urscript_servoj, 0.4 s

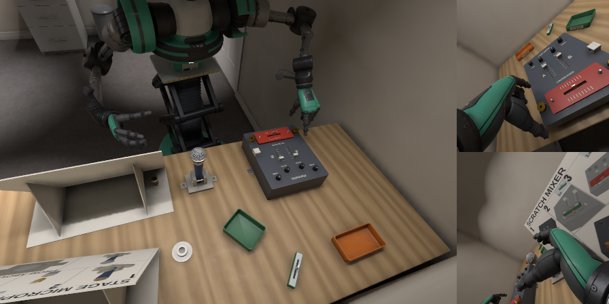R joints -37 26 32 127 141 -32 -4, 393 -299 213, 45 88 16, 89 -46 0, 96, tips 15 -12 123, 21 106 124, 4 106 125, -13 107 122, -28 104 102. L joints 82 74 -81 117 58 -55 43, 521 258 125, 1 0 -100, -99 17 -1, 71, tips 15 12 123, 15 -106 124, 6 -43 76, -10 -40 66, -21 -39 60. Torso joints 220. Base. Camera 983 -368 744, -54 36 -76, 48 88 8
servoj([-0.6424, 0.4555, 0.5596, 2.2217, 2.4690, -0.5624, -0.0628]) # right
rq_move(0) # right
set_thumb([0.015, -0.012, 0.123]) # right
set_index([0.021, 0.106, 0.124]) # right
set_middle([0.004, 0.106, 0.125]) # right
set_ring([-0.013, 0.107, 0.122]) # right
set_little([-0.028, 0.104, 0.102]) # right
servoj([1.4314, 1.2896, -1.4212, 2.0471, 1.0112, -0.9611, 0.7423]) # left
rq_move(66) # left
set_thumb([0.015, 0.012, 0.123]) # left
set_index([0.015, -0.106, 0.124]) # left
set_middle([0.006, -0.043, 0.076]) # left
set_ring([-0.010, -0.040, 0.066]) # left
set_little([-0.021, -0.039, 0.060]) # left
set_torso([0.220])
set_base([0.000, 0.000, 0.0000])

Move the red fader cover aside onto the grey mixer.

servoj([-0.6428, 0.4570, 0.5621, 2.2235, 2.4699, -0.5614, -0.0604]) # right
servoj([1.5029, 1.2735, -1.4971, 2.0612, 0.9985, -0.9653, 0.7856]) # left
rq_move(111) # left
set_thumb([0.015, 0.000, 0.124]) # left
set_index([0.015, -0.090, 0.123]) # left
set_middle([0.006, -0.043, 0.075]) # left
set_torso([0.219])
set_base([0.000, 0.000, -0.0001])
